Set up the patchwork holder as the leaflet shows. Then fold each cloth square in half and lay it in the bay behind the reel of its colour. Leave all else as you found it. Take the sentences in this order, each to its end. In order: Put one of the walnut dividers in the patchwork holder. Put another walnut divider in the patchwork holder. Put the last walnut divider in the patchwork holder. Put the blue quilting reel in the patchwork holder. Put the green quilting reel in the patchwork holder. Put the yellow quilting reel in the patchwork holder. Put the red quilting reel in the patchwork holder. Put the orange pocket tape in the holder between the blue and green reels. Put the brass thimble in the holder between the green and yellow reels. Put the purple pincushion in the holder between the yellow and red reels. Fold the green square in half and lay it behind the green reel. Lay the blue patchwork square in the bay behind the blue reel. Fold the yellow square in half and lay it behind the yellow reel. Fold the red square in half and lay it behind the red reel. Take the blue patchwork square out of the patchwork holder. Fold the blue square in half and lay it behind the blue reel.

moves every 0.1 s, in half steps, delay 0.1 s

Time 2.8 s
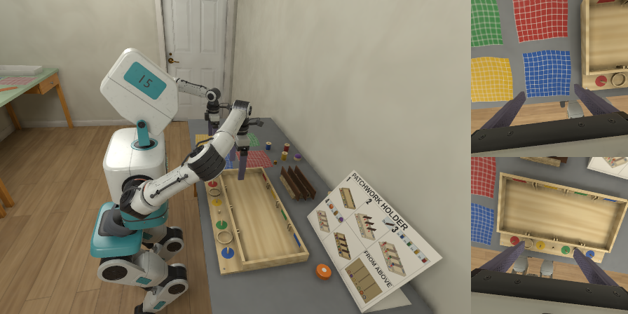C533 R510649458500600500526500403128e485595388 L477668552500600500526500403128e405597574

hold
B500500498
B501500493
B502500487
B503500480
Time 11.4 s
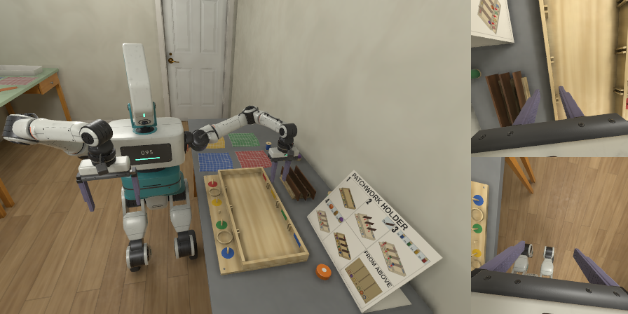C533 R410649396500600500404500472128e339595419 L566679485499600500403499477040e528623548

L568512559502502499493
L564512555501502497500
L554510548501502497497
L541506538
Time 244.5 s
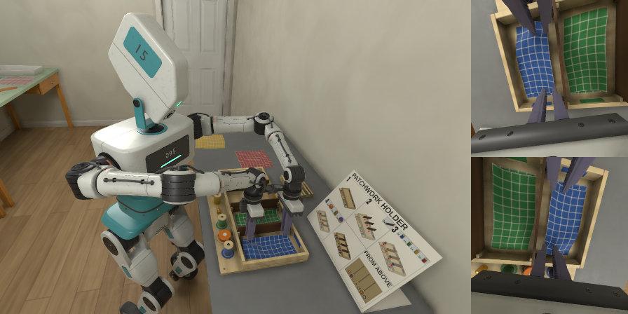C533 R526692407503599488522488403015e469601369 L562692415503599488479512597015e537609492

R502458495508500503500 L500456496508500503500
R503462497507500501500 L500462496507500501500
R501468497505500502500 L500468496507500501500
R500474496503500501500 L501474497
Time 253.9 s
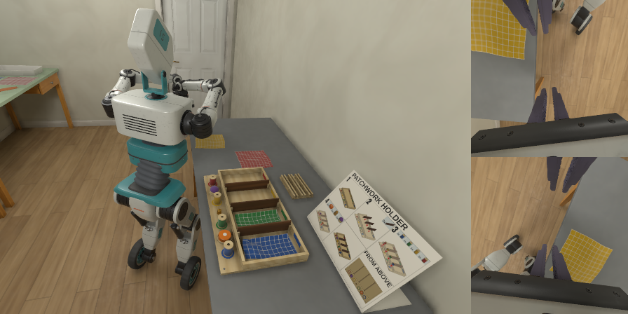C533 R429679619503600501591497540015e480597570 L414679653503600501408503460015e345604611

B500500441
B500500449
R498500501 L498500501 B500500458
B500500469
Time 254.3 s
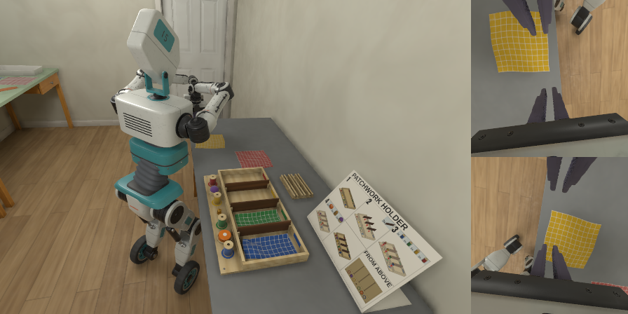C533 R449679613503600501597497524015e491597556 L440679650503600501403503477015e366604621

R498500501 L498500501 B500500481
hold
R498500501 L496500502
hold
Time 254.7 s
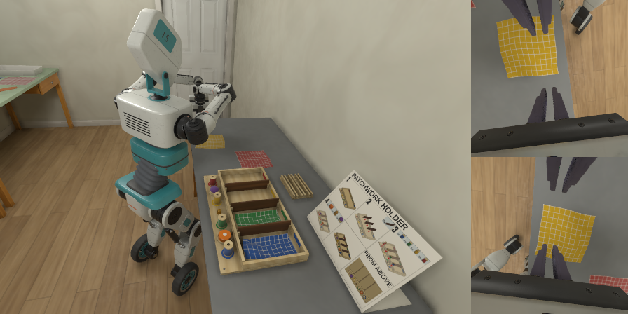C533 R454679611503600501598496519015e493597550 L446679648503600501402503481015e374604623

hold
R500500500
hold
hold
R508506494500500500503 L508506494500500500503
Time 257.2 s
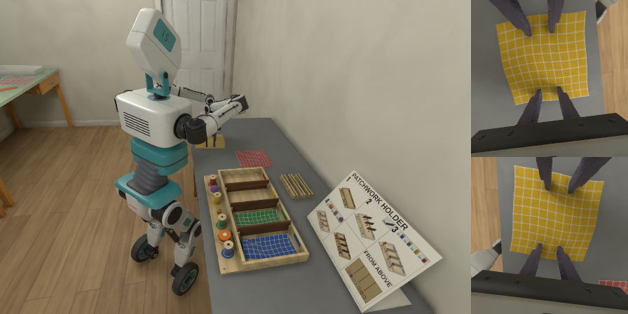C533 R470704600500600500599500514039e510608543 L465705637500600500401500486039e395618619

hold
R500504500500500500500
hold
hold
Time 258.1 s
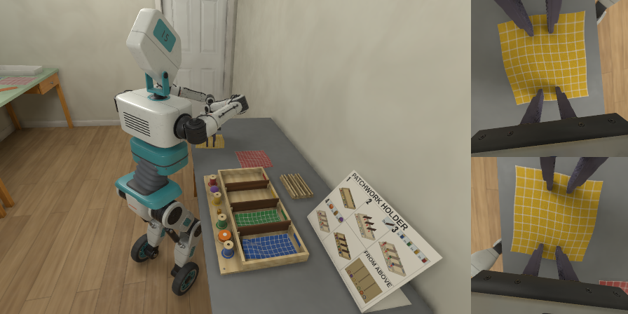C533 R470704600500600500599500514032e510608543 L465704637500600500401500486032e395618619

R502504499500500500496 L498506501500500500496
hold
hold
hold
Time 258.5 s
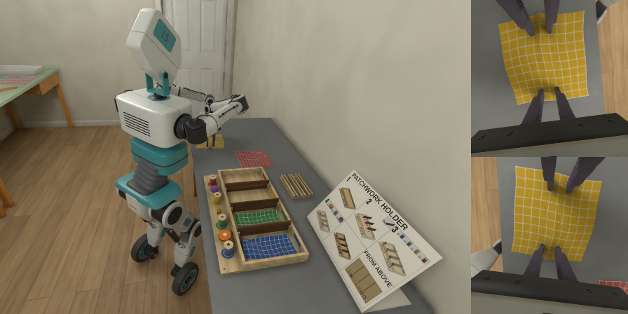C533 R470704600500600501599500514029e511608543 L465705637500600500401500486028e395618619

R502504499498500501497 L498504501500500500497
hold
hold
R500504500
R500504500500500500496 L500504500498500501496
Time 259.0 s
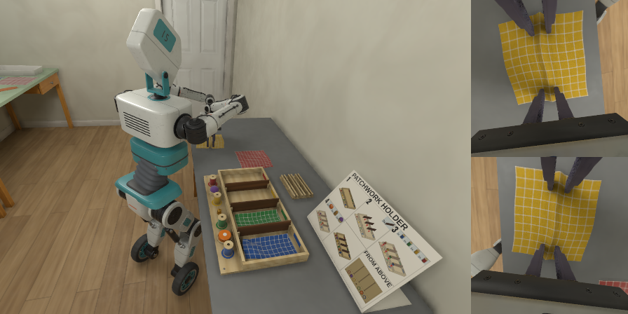C533 R470704600500600500599500514026e511608543 L465704637500600500401500486026e394618619

hold
R500504500500500500500
hold
R500504500500500500497 L500504500500500500497
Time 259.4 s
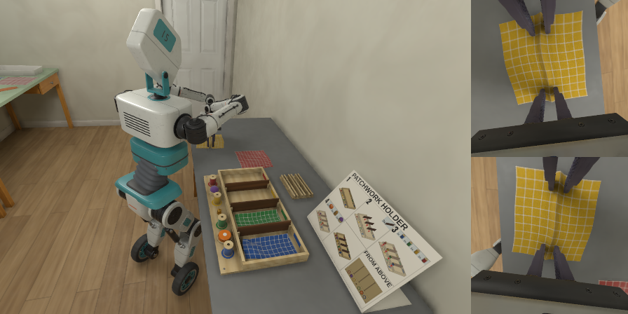C533 R470704600500600500599500514022e510608543 L465704637500600500401500486022e395618619

hold
hold
hold
R500504500500500500496 L498504501500500500496
hold
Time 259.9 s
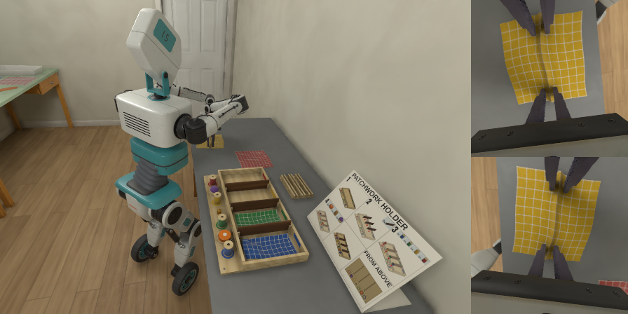C533 R470704600500600500599500514016e510608543 L465704637500600500401500486016e395618619

hold
hold
R500504500500500500497 L500504500498500501497
hold
hold
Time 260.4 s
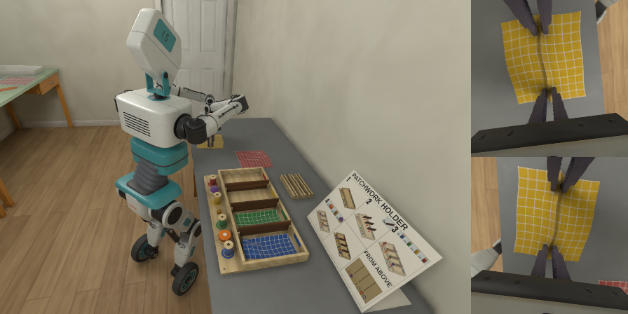C533 R470704600500600500599500514013e510608543 L465704637500600500401500486013e395618619

hold
R502504499500500500495 L500504500500500500495
hold
R502504499 L498504501500500500503
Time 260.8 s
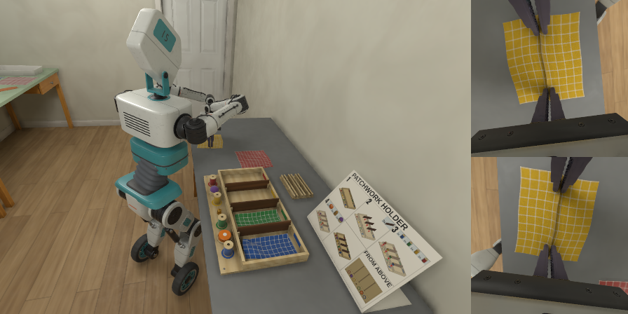C533 R470704600500600500599500514007e510608543 L465704637500600500401500486006e395618619

hold
R502504499498500501495 L498504501500500500495
hold
hold
hold
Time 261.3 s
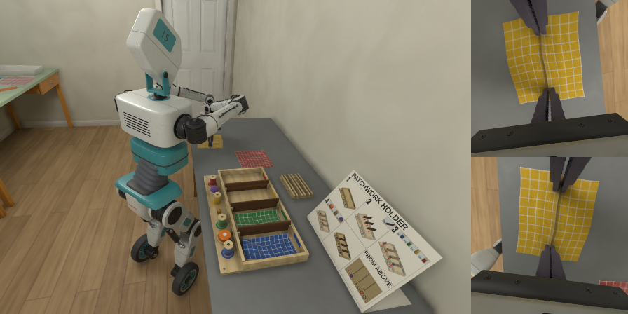C533 R470704600499600500599501514002e510608543 L465704637501600500401501486002e394618619

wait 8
R502492499 L500494500
R502482499 L500482500
R500468500 L500466500
R500458500 L498458501
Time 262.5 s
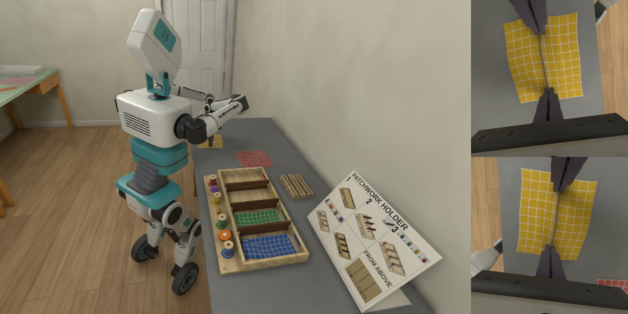C533 R470702600500600500599500514002e511606543 L465702637501600500401501486002e394616619

R500452500e499468494 L500452500e499470498
R499450498 L500450500
R499450498 L500448500
R500450500 L500450500
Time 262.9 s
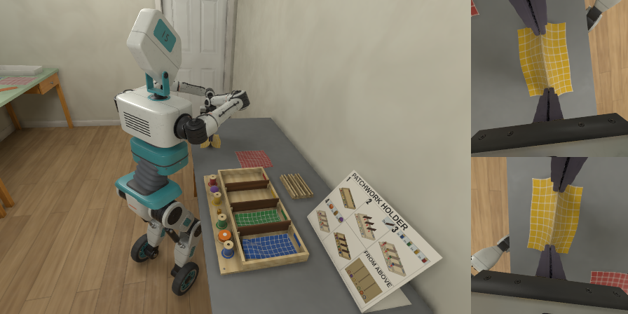C533 R470693600500600500599500514002e511601541 L465693637501600500401501486002e393611619

R500448500 L500450500
R500448500 L498448501
R500450500 L500448500
R500450500e494472492 L501450502e504472494
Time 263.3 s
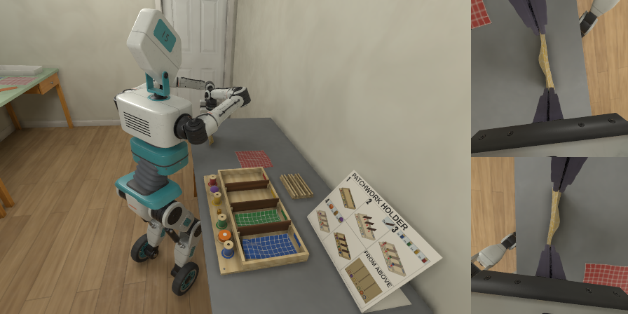C533 R470681600500600500599500514002e511596539 L465681637501600500401501486002e392606619

R500448500 L500450500e506472493
R500450500 L500450500e504476494
R500456500 L500454500e504478494
R500462500 L500460500
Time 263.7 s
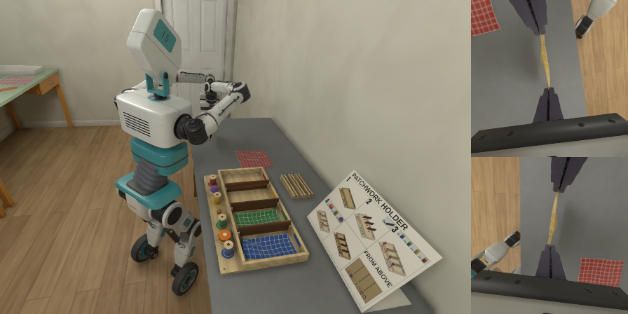C533 R470669600500600500599500514002e510589537 L465669637501600500401501486002e392599617

R500470500 L500470500
R500480500 L500480500
R500490500
hold
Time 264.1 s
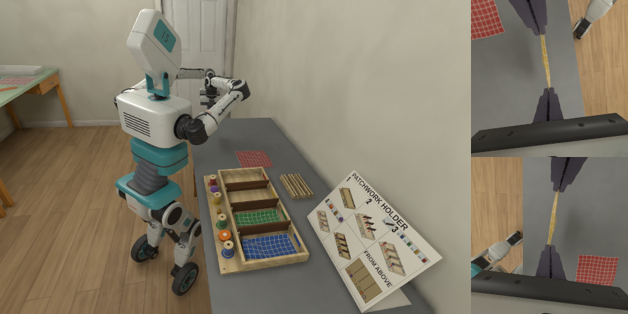C533 R470663600500600500599500514002e510588536 L465663637500600500401500486002e392597617

L500500500
hold
hold
hold
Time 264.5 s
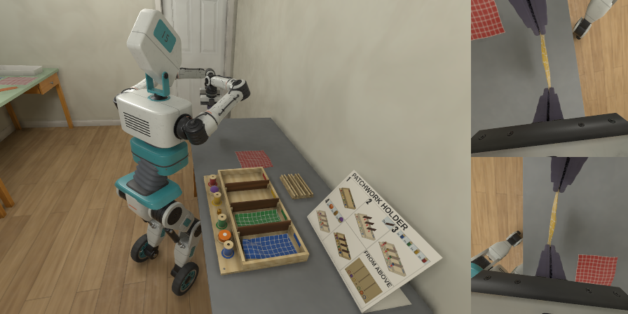C533 R470663600500600500599500514002e510588536 L465663637500600500401500486002e392597617

hold
hold
hold
hold
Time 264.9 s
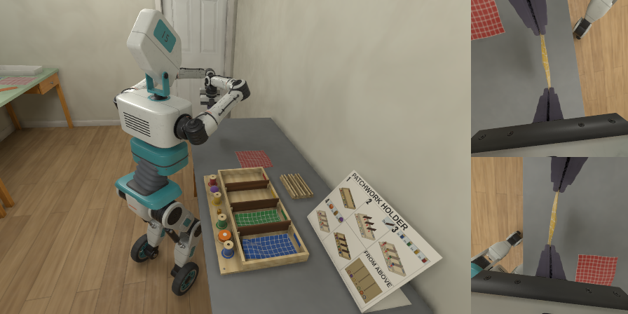C533 R470663600500600500599500514002e510588536 L465663637500600500401501486002e392597617

hold
B500500497
B500500492
B500500484
B500500477
R502500499 L502500499 B500500470
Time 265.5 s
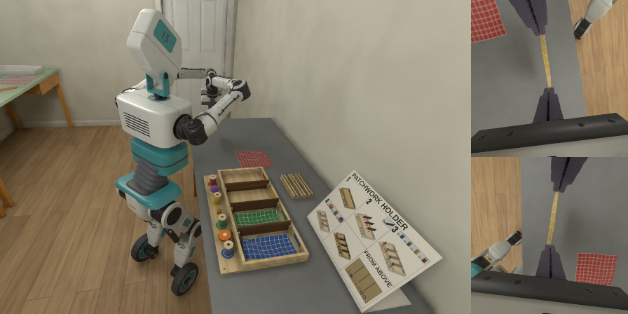C533 R473663598500600500599500511002e511588534 L468663636501600500401501488002e395597617

B500500463
R502500499 L502500499 B500500457
B500500451
B500500445
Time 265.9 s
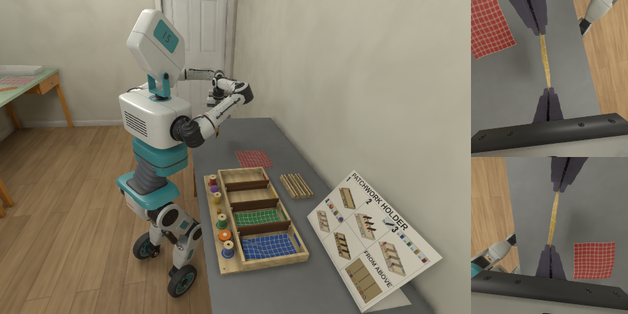C533 R483663591500600500600500501002e513588522 L483663628500600500400500499002e408597618

B500500440
L502500499500502500500 B500500435
R501500497 B500500431
B500500428
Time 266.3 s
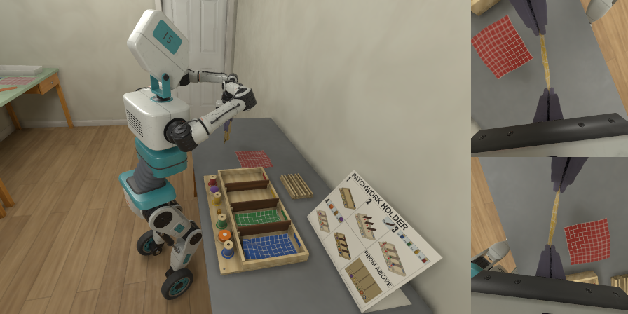C533 R499663573499600500598501480002e515588497 L507663609500600500402500521002e435597614

R500500500499502498500 B500500424
R500500500 B500500421
B500500420
B500500419
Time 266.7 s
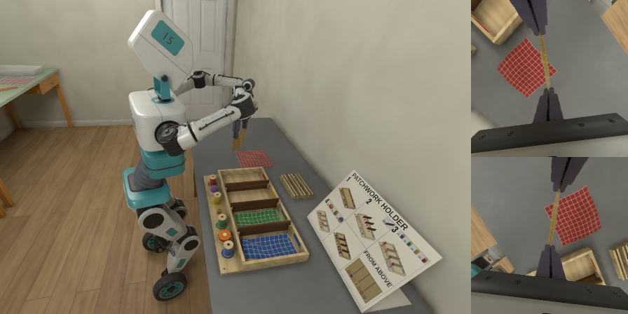C533 R511663553500600500591500459002e512587478 L526663587500600500409500540002e454597607

B500500418
B500500417
B500500418
B500500419
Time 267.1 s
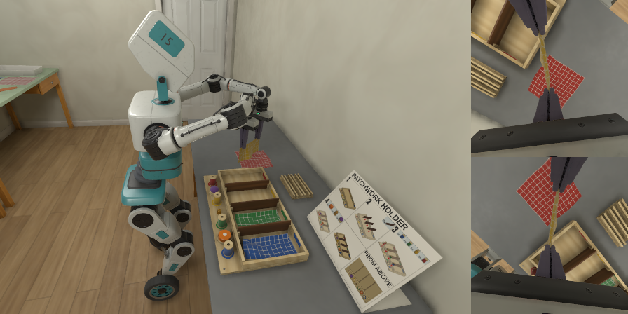C533 R521663521500600500576500435002e498588447 L545663550500600500424500565002e484597588

B500500421
B500500423
B500500427
B500500430
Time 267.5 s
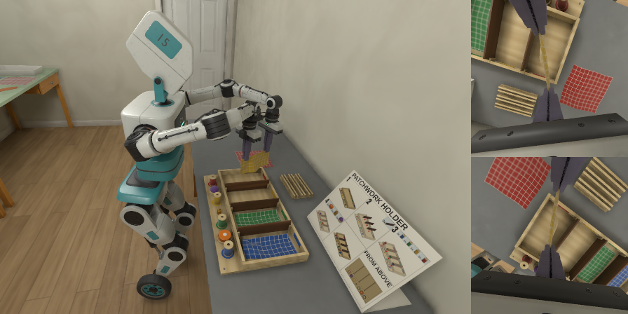C533 R522663497500600500561500421002e486588431 L551663520500600500439500579002e498597572

B500500434
B500500439
B500500444
B500500449
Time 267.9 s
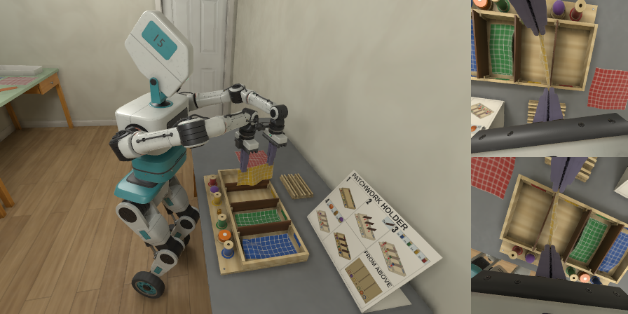C533 R518663473500600500543500410002e470588416 L551663490500600500457500590002e510597552

L501500502 B500500455
B500500462
R499500503 B500500469
L501500502 B500500475
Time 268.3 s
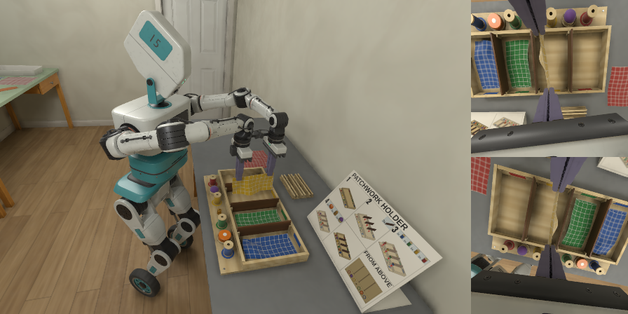C533 R512663457500600500529500404002e454588408 L548663468500600500471500596002e516597535

B500500482
R501500502500498500500 L502500504 B500500489
hold
L503500501500498500500
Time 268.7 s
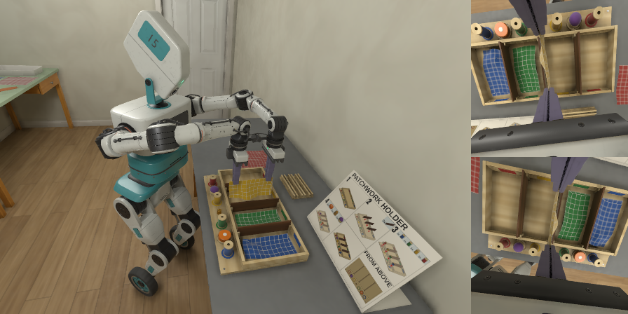C533 R509663452500600500525500403002e451588406 L546663462500600500476500597002e517597532

hold
hold
R500500500 L500500500
hold
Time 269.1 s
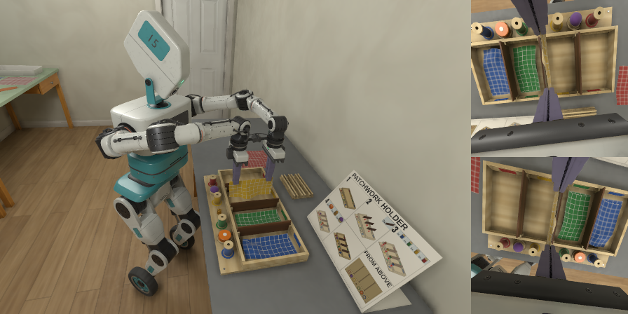C533 R510663453500600500525500403002e451588406 L546663462500600500474500597002e517598532

hold
hold
hold
hold
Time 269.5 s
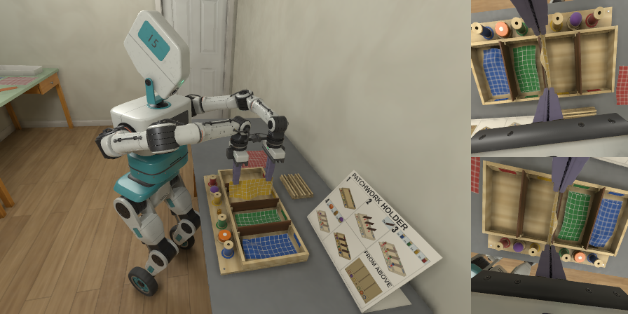C533 R510663453500600500525500403002e451588406 L546663462500600500475500597002e517597532

hold
hold
hold
R505502502500502500500 L507502501500502500500
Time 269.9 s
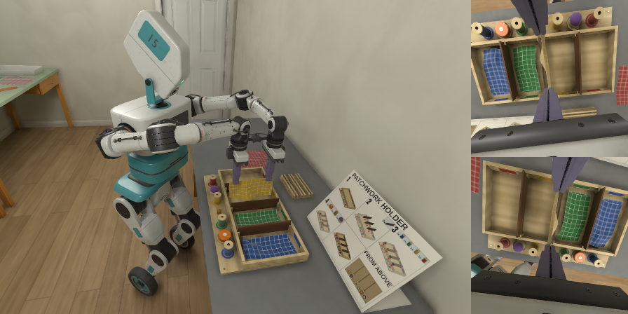C533 R510663453500600500525500403002e451588406 L546663462500600500475500597002e517597532

R511504504 L512504501
R516506506500504500500 L519508503502504499500
R520508506500504500500 L523510503
R520514504 L521514502499504498500
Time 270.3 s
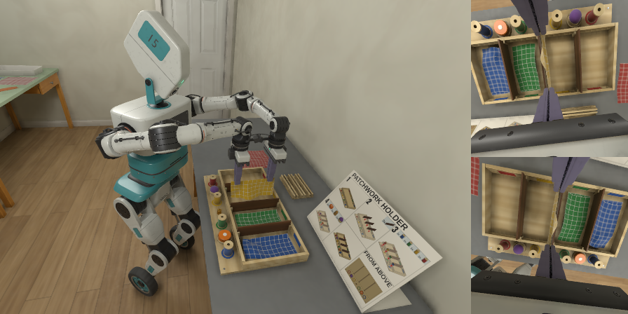C533 R512663453500600500524500403002e453588408 L548664462500600500476500597002e517598530

R518520505500502500500 L519516503499504498500
R511524504 L512524501
R504530500500502500500 L504530498
R501534497 L501532497
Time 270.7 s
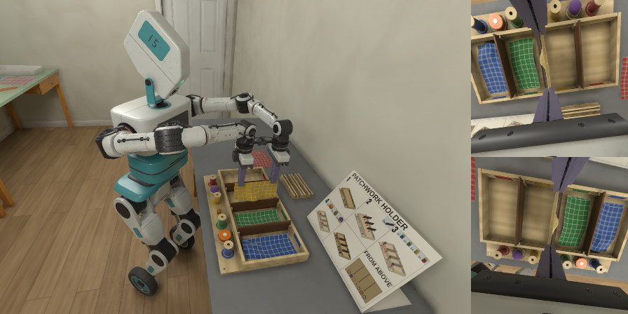C533 R516668455500600500522500402002e456592410 L552669463500600500478500598002e518602529

R499532498 L502532499
R499532498 L500534500
R499532498e504510500 L500532500
R498530505497500499500e505506506 L500530504498500501500
